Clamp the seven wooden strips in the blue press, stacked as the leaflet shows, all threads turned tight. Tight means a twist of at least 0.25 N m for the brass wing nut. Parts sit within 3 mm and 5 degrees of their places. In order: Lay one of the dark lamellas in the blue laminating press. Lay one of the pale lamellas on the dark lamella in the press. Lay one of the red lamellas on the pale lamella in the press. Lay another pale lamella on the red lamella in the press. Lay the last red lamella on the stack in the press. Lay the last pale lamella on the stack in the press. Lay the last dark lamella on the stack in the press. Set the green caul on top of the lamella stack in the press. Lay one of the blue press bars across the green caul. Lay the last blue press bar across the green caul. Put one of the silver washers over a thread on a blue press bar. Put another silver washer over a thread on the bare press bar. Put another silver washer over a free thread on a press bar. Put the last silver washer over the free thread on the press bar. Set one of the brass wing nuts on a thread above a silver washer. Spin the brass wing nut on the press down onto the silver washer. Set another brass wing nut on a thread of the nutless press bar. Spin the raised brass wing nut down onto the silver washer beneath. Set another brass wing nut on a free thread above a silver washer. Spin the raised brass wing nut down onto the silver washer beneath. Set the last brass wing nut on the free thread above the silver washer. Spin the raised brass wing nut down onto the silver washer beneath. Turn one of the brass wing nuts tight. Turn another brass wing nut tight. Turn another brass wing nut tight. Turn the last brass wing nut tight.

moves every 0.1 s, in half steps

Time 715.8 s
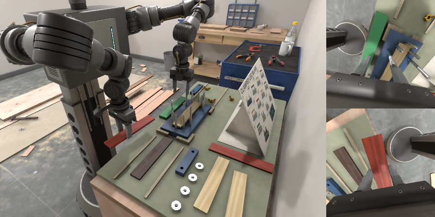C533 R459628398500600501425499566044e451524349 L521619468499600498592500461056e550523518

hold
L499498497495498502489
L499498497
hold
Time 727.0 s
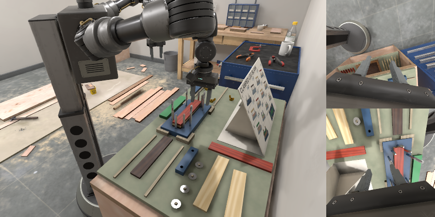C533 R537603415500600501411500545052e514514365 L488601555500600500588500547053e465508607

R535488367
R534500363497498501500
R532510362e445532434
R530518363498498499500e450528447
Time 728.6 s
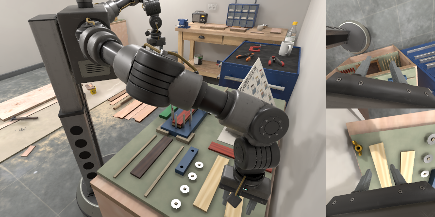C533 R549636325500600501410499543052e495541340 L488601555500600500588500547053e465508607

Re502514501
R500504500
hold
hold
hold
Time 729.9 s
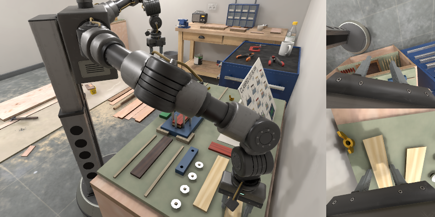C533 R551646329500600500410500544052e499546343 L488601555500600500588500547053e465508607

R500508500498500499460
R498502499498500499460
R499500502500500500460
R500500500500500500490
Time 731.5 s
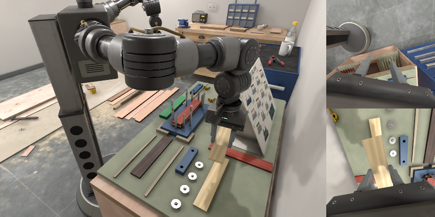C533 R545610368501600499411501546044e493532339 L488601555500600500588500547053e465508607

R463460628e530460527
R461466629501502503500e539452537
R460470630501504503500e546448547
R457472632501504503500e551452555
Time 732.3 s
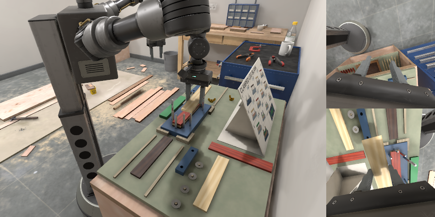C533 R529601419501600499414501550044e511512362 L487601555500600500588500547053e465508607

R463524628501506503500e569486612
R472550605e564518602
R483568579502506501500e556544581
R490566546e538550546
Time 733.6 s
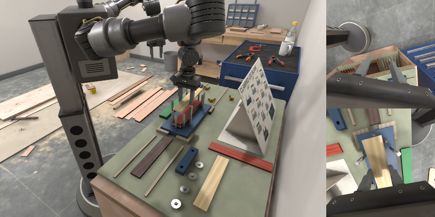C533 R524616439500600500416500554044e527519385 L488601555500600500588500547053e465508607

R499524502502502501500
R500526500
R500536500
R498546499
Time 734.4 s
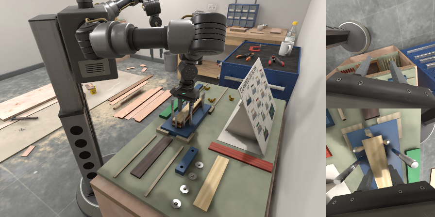C533 R524631440500600500416499554044e530531387 L488601555500600500588500547053e465508607

R500506500
hold
hold
hold
R500500500500500500511
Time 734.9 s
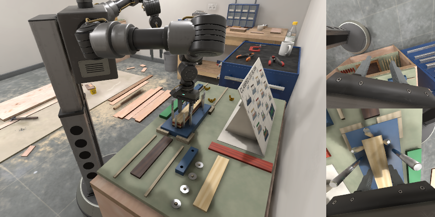C533 R524632440500600500416500554044e530532388 L488601555500600500588500547053e465508607

hold
hold
hold
R500494500e499490502
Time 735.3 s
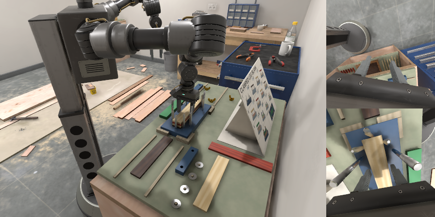C533 R524632440500600500416500554055e530532388 L488601555500600500588500547053e465508607

R501466498e495466496
R506432496500496500526
R519406480500482500500
R533402457500466500500
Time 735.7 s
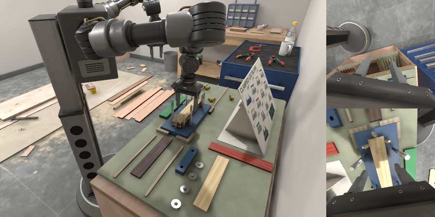C533 R526621438500600500414500550081e528523385 L488601555500600500588500547053e465508607

R538416423500442500500
R538442397500422500500
R538478380500410500500e438494403
R546502376498408499500e443512412
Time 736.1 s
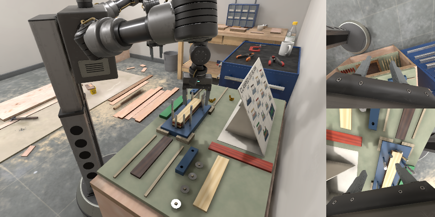C533 R533608420500600501400500504081e516517366 L488601555500600500588500547053e465508607

R553524379498408499500e453528429
R559536386498412499500e464530446
R562550389498416499500
R566556395499420497500e485546472
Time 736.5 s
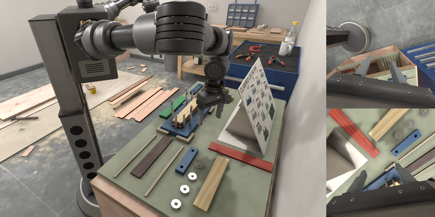C533 R545615397499600501416500446081e508522354 L488601555500600500588500547053e465508607

R577564411499430497500e505550493
R588568428499442497500e527548519
R595568459498462499500e547546545
R589568482498478499500e553550556
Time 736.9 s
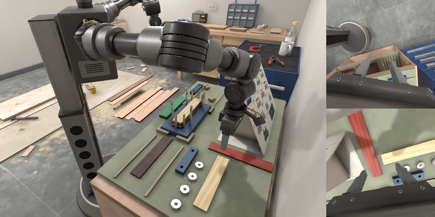C533 R560627382499600501444500417081e512532356 L487601555500600500588500547053e465508607

R561560499499490497500
R529546503
R509524504
hold
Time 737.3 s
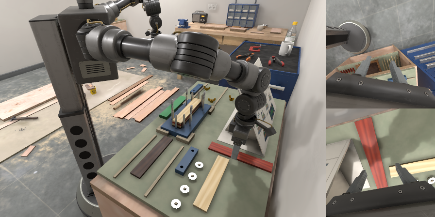C533 R569637381500600500448500415081e518538363 L488601555500600500588500547053e465508607

hold
hold
hold
hold
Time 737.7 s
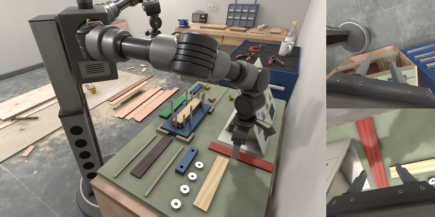C533 R569637382500600500447500415081e518538363 L488601555500600500588500547053e465508607

R500510500
R499522502
R499532502
R501536503
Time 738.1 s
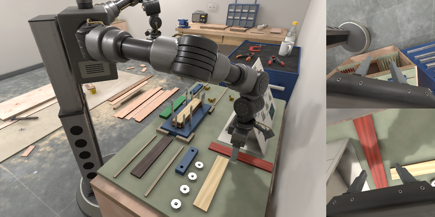C533 R569640382500600500447500415081e518540364 L487601555500600500588500547053e465508607

R499534502
R498526499
R498516499
R500508500
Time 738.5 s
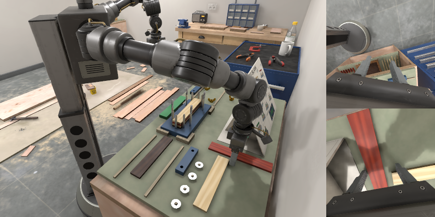C533 R569646382500600500447500415081e519544365 L488601555500600500588500547053e465508607

hold
hold
R500500500499500502460
R500500500500500500460
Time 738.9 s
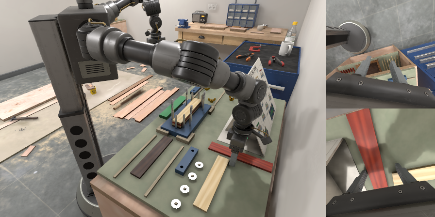C533 R569647382500600500447500415081e519544365 L488601555500600500588500547053e465508607

R498500499500500500460
R498500499500500500460
R500500500500500500460
R500500500500500500460
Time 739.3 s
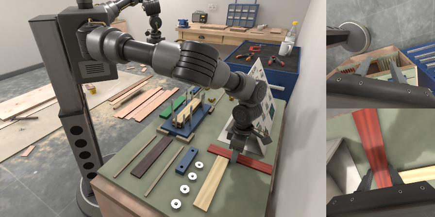C533 R569647382500600500447500415044e519544365 L488601555500600500588500547053e465508607

R500500500500500500490
R500500500498500499490
R500500500500500500490
hold
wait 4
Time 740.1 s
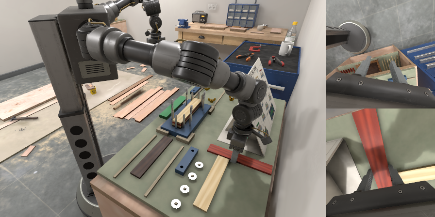C533 R569647382500600500447500415044e519544365 L488601555500600500588500547053e465508607

R497470501
R494440500
R472414499500494500500
R442410500500486500500
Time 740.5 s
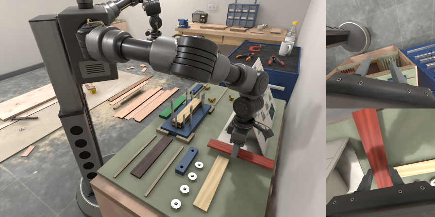C533 R568639382500600500448500415044e517539361 L488601555500600500588500547053e465508607

R413414512500474500500
R395424529500464500500e444460442
R396430555499452502500
R403432579499444502500
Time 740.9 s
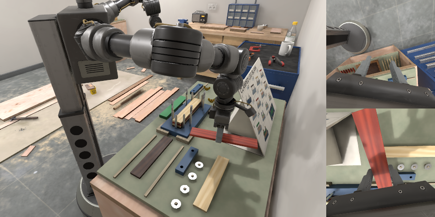C533 R548621387501600500470500405044e506530350 L487600555500600500588500547053e465508607

R419434599501434503500
R431438606501430503500e524452536
R445444609499426502500e540438560
R455452611499424502500e547436575
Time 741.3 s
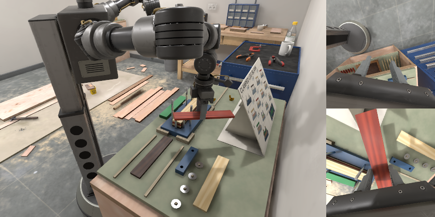C533 R534609407501600500516500401044e509521355 L488601555500600500588500547053e465508607

R463462612499424502500e550448583
R471470613501424503500e551458592
R477486614501424503500e553470599
R483504612502428501500e550484605
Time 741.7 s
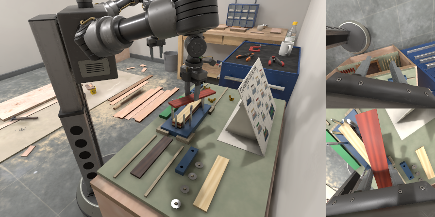C533 R528602429500600500564500423044e519512373 L488601555500600500588500547053e465508607

R490536593500442500500e548510595
R500560569502460501500e540532577
R504564538502478501500
R503550514
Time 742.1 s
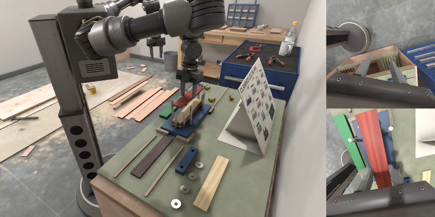C533 R527611444500600499584500445044e528516389 L488601555500600500588500547053e465508607

R499528502
R498510499
hold
hold
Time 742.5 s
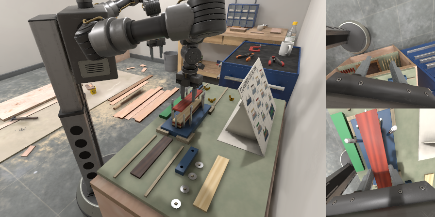C533 R527616444500600500584500447044e529519390 L487601555500600500588500547053e465508607

hold
hold
hold
hold
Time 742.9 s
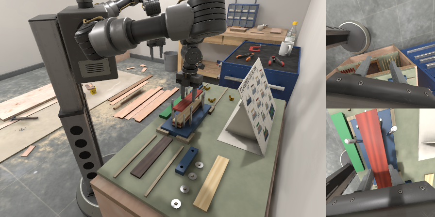C533 R527616444500600500584500446044e529519390 L488601555500600500588500547053e465508607

R500504500503500499500
R501512503503498497500
R499520502503498497500
R500526500
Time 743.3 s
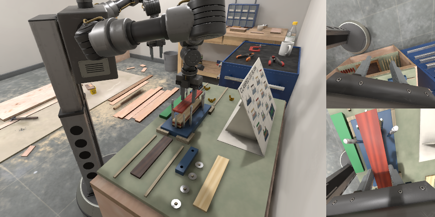C533 R527618445501600502585500447044e529521389 L488601555500600500588500547053e465508607

R500546500
R500564500
R500554500
R500528500
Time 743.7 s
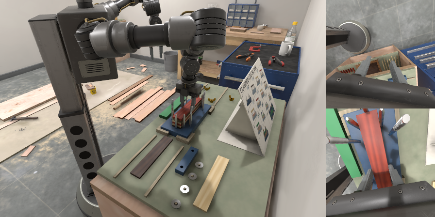C533 R527628445501600502585500447044e531529391 L488601555500600500588500547053e465508607

R500508500
hold
hold
hold
R500502500499500502511
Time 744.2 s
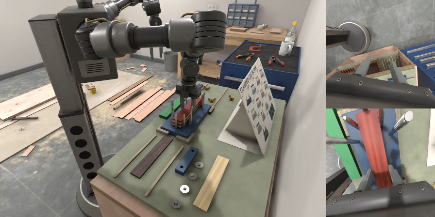C533 R527629445502600503585500447044e531530390 L488601555500600500588500547053e465508607

hold
hold
hold
R501494498
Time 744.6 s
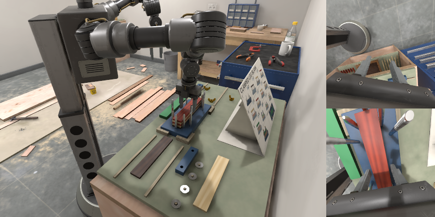C533 R527629445501600502585500447055e531530391 L488601555500600500588500547053e465508607

R503468499
R508438497500500500497
R529414492e482432486
R552404484497502501500e478426480
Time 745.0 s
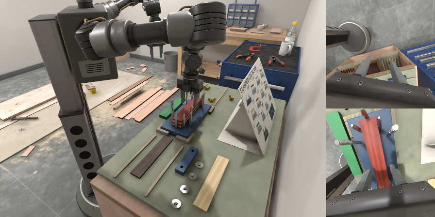C533 R530619444501600502585500447052e529522388 L488601555500600500588500547053e465508607

R570408481
R573420480497500501500
R563442483497500501500
R544460488497500501500
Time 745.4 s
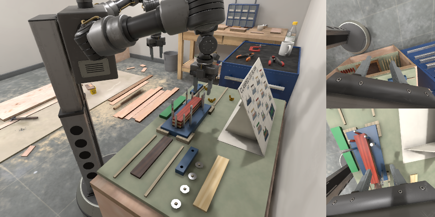C533 R542604441501600501585500447052e525512385 L488601555500600500588500547053e465508607

R521480496
R507492499
hold
hold
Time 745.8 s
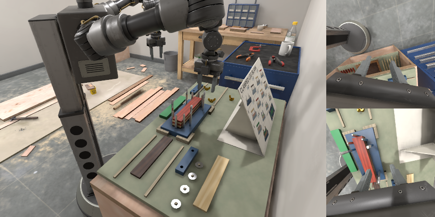C533 R546600440500600500585500447052e525511386 L488601555500600500588500547053e465508607

hold
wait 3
R500502500
hold
hold
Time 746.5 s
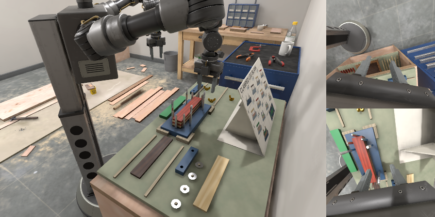C533 R546601440500600500585500447052e525511386 L488601555500600500588500547053e465508607

hold
hold
B500500492
B500500477
R500500496 B500500460
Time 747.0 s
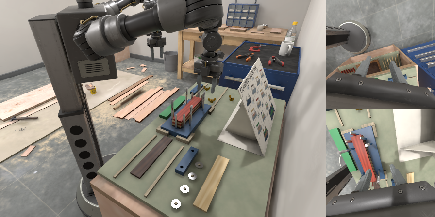C533 R545601436500600500583500444052e523511383 L489601554500600500589500545053e468508605

L502498494 B500500446
R499500491 B500500436
B500500429
B500500427
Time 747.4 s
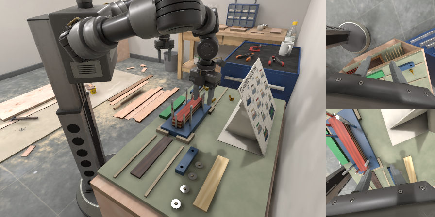C533 R536601411500600500572500431052e504511363 L502601537500600500596500529053e490508592

L500500500 B500500430
B500500437
B500500448
L499500502 B500500462
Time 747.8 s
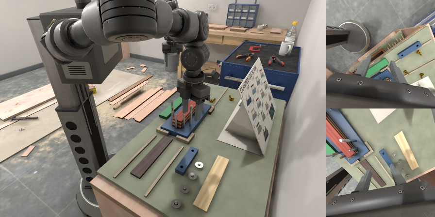C533 R522601388500600500558500419052e482511347 L512601517500600500599500511053e510508574

R500500504 L498500504 B500500477
L498500506
R501498507
hold
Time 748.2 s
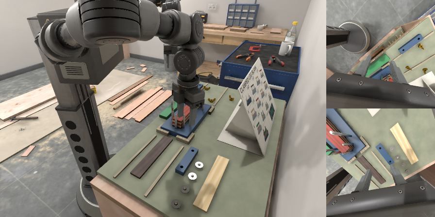C533 R518601384500600500555500416052e477511344 L513601513500600500600500507053e514508570

R502500501
hold
hold
hold
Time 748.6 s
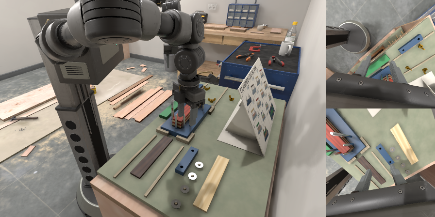C533 R519601384500600500555500416052e477511344 L513601513500600500600500507053e514508570

hold
R525518486500490500500
R553538470500478500500
R579560454500468500500
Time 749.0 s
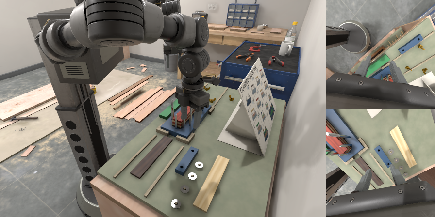C533 R522603383500600500558500419052e479514345 L513601514500600500600500507053e514508570

R593572447500464500500
R594582445500462500500
R588588449499464497500
R570594460499470497500e544578540
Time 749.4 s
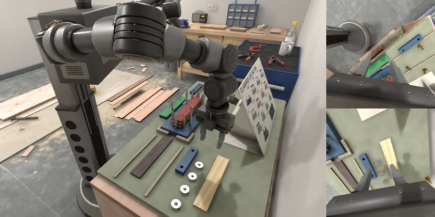C533 R541620371499600501578501438052e489524353 L513601514500600500600500507053e514508570

R553596470499478497500e536586534
R531580482499488497500e521574522
R515556491499494497500e511548509
R503526499e501522503
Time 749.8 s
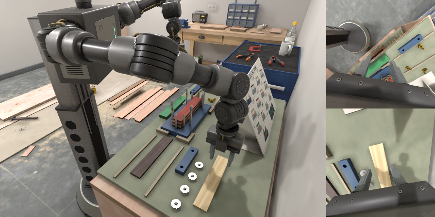C533 R549636367500600500584500446052e494538358 L514601513500600500600500507053e514508570

hold
hold
hold
hold
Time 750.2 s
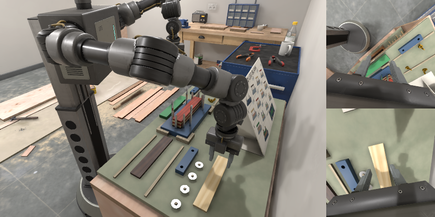C533 R548637367500600500585500447052e494539358 L513601514500600500600500507053e514508570

hold
R500500500
R497506497
R493516491
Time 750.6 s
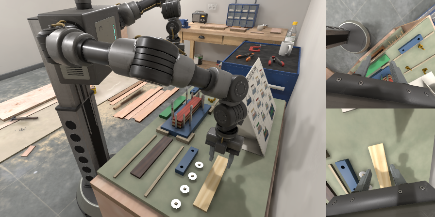C533 R549637367500600500585500447052e494539358 L513601514500600500600500507053e514508570

R491528485
R491534485
R494534489502500501500
R495530496
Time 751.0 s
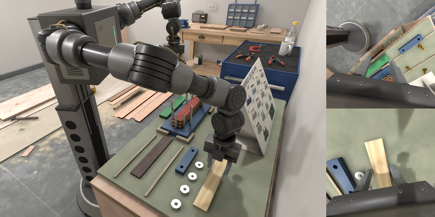C533 R547643364500600500585500447052e493543357 L513601514500600500600500507053e514508570

R499522502
R500512500
R500506500500500500460
R500502500500500500460
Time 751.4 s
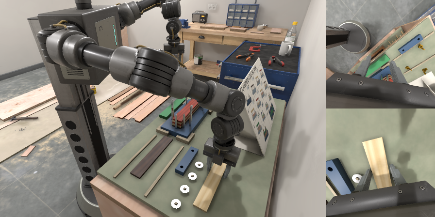C533 R547647364500600501585501447052e493546357 L513601514500600500600500507053e514508570

R500500500500500500460
R500498500500500500460
R500498500500500500490
R499498502500500500490
R500484500498500499490
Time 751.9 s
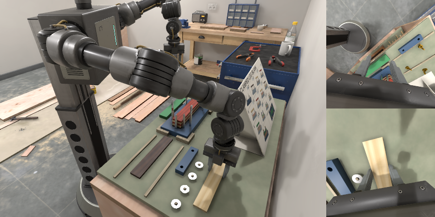C533 R547647364500600501585501447044e494546357 L513601514500600500600500507053e514508570

R500454500
R496422509
R491396529
R482390555500498500500
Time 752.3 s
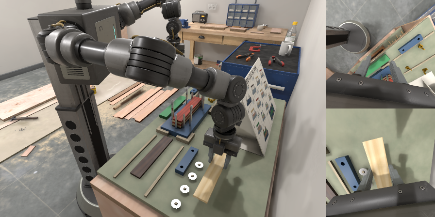C533 R546634366500600500584500446044e492536355 L513601513500600500600500507053e514508570

R477396583500496500500
R472410605501496503500
R473422619501496503500
R476434628e520450547
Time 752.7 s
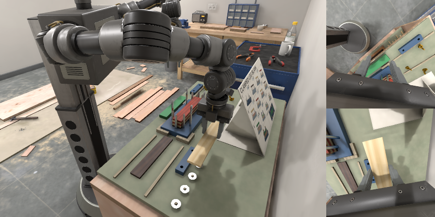C533 R541615385501600500586500449044e491524356 L513601514500600500600500507053e514508570

R475442635e526444564
R478450638499502502500e529450577
R480458639500504500500e531464584
R482466640500504500500e528462596
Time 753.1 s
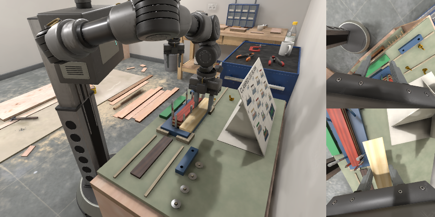C533 R537604412500600500585499448044e497515371 L513601514500600500600500507053e514508570

R484476640502504501500e527468604
R485488643502504501500
R487504644
R492530626
